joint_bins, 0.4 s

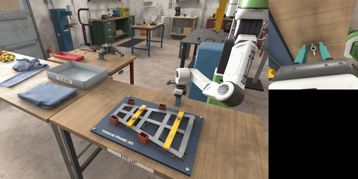R joints -3 53 133 131 144 89 -56, 399 -276 15, 0 0 -100, -100 -4 0, 42. Torso joints 539. Base. Camera 1355 -92 658, -75 -43 -50, -49 87 -1

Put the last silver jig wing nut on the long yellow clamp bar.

128 128 128 128 128 128 128 0 128 128 128 128
